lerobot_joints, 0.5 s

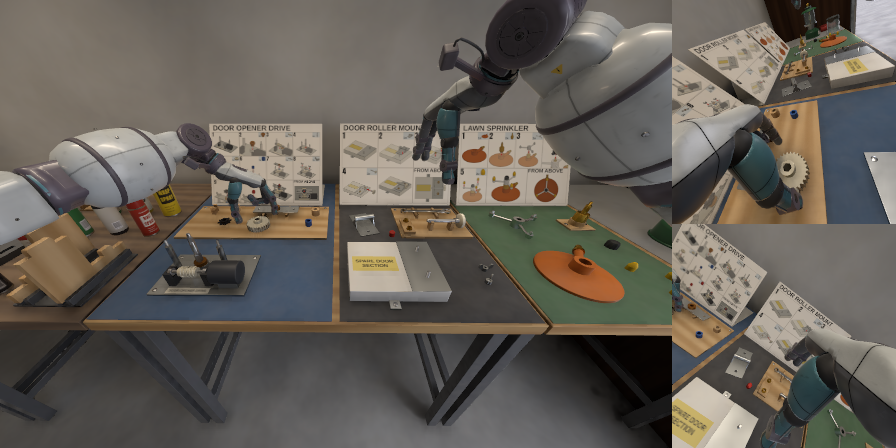R joints 112 52 -44 114 -116 103 -133, 730 -258 259, 0 0 -100, 100 0 0, 119, tips 21 -14 152, 30 130 154, 6 130 155. L joints 124 40 -87 66 123 -71 -46, 885 195 55, -17 -9 -98, -35 94 -2, 59, tips 21 -3 153, 21 -112 154, 8 -54 93. Torso joints 284. Base. Head -5 34. Camera 265 -7 429, 82 -7 -57, -8 -100 0
{"right_j1.pos": 112.3, "right_j2.pos": 51.8, "right_j3.pos": -43.5, "right_j4.pos": 113.9, "right_j5.pos": -115.6, "right_j6.pos": 103.4, "right_j7.pos": -133.3, "right_grip.pos": 100, "right_thumb_x.pos": 21.3, "right_thumb_y.pos": -13.6, "right_thumb_z.pos": 151.9, "right_index_x.pos": 29.9, "right_index_y.pos": 129.6, "right_index_z.pos": 153.6, "right_middle_x.pos": 5.8, "right_middle_y.pos": 130.3, "right_middle_z.pos": 154.5, "left_j1.pos": 124.3, "left_j2.pos": 39.8, "left_j3.pos": -87.1, "left_j4.pos": 65.8, "left_j5.pos": 122.5, "left_j6.pos": -70.8, "left_j7.pos": -45.5, "left_grip.pos": 50, "left_thumb_x.pos": 21.1, "left_thumb_y.pos": -3.5, "left_thumb_z.pos": 153.3, "left_index_x.pos": 21.2, "left_index_y.pos": -112.3, "left_index_z.pos": 154.3, "left_middle_x.pos": 8.2, "left_middle_y.pos": -54.1, "left_middle_z.pos": 93.1, "t1.pos": 283.6, "forward.pos": 0.0, "left.pos": 0.0, "turn_left.pos": 0.0, "pan.pos": -4.5, "tilt.pos": 34.5}

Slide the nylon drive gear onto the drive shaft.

{"right_j1.pos": 112.3, "right_j2.pos": 51.8, "right_j3.pos": -43.5, "right_j4.pos": 114.0, "right_j5.pos": -115.6, "right_j6.pos": 103.4, "right_j7.pos": -133.3, "right_grip.pos": 100, "right_thumb_x.pos": 21.2, "right_thumb_y.pos": -13.5, "right_thumb_z.pos": 151.9, "right_index_x.pos": 30.0, "right_index_y.pos": 129.5, "right_index_z.pos": 153.6, "right_middle_x.pos": 5.7, "right_middle_y.pos": 130.2, "right_middle_z.pos": 154.5, "left_j1.pos": 122.2, "left_j2.pos": 40.0, "left_j3.pos": -86.4, "left_j4.pos": 65.8, "left_j5.pos": 122.1, "left_j6.pos": -69.6, "left_j7.pos": -46.6, "left_grip.pos": 39, "left_thumb_x.pos": 21.2, "left_thumb_y.pos": -10.9, "left_thumb_z.pos": 153.3, "left_index_x.pos": 21.2, "left_index_y.pos": -100.6, "left_index_z.pos": 154.3, "left_middle_x.pos": 8.2, "left_middle_y.pos": -54.1, "left_middle_z.pos": 93.2, "t1.pos": 283.5, "forward.pos": 0.0, "left.pos": 0.2, "turn_left.pos": 0.0, "pan.pos": -4.7, "tilt.pos": 34.4}
